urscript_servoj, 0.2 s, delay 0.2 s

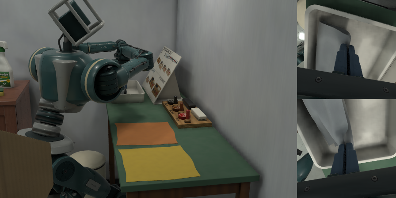R joints 97 -11 -92 59 97 -91 15, 471 125 85, 1 0 -100, 82 -57 1, 2. L joints 96 36 -93 61 -87 93 -100, 590 287 84, 0 1 -100, 82 -57 -1, 2. Torso joints 254. Base. Camera -800 -1269 584, 69 66 -29, 69 -72 1
servoj([1.6946, -0.1925, -1.6013, 1.0307, 1.6960, -1.5865, 0.2634]) # right
rq_move(249) # right
servoj([1.6765, 0.6294, -1.6203, 1.0732, -1.5097, 1.6278, -1.7396]) # left
rq_move(250) # left
set_torso([0.254])
set_base([0.000, 0.000, 0.0000])

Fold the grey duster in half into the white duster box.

servoj([1.6527, -0.1757, -1.6221, 0.9951, 1.6673, -1.5608, 0.2089]) # right
rq_move(251) # right
servoj([1.6381, 0.5494, -1.6256, 0.9609, -1.5221, 1.5902, -1.7720]) # left
rq_move(255) # left
set_base([0.000, 0.000, 0.0003])
